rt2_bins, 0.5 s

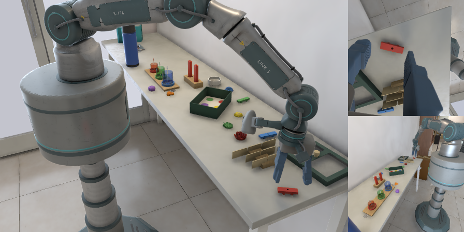R 524 -479 63, -8 4 -100, -88 47 9, 67. Base. Camera 35 -1042 685, 25 82 -51, 95 -32 -4

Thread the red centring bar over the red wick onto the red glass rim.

0 129 129 108 128 128 128 66 128 128 128
